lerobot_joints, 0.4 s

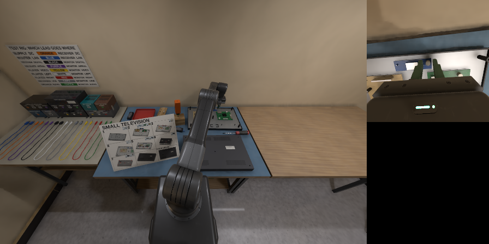R joints 18 85 14 3 71 -18, 814 -305 49, 18 -1 -98, -2 -100 0, 25. Torso joints 513. Base. Head 0 45. Camera -85 -2 757, 71 0 -71, 0 -100 0
{"j1.pos": 18.2, "j2.pos": 84.9, "j3.pos": 14.2, "j4.pos": 2.9, "j5.pos": 71.0, "j6.pos": -18.0, "grip.pos": 23, "t1.pos": 512.7, "forward.pos": 0.0, "left.pos": 0.0, "turn_left.pos": 0.0, "pan.pos": 0.1, "tilt.pos": 45.0}

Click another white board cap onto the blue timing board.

{"j1.pos": 16.0, "j2.pos": 75.2, "j3.pos": 26.5, "j4.pos": 2.3, "j5.pos": 68.4, "j6.pos": -13.9, "grip.pos": 26, "t1.pos": 512.7, "forward.pos": 0.1, "left.pos": 0.0, "turn_left.pos": 0.0, "pan.pos": 0.0, "tilt.pos": 45.0}
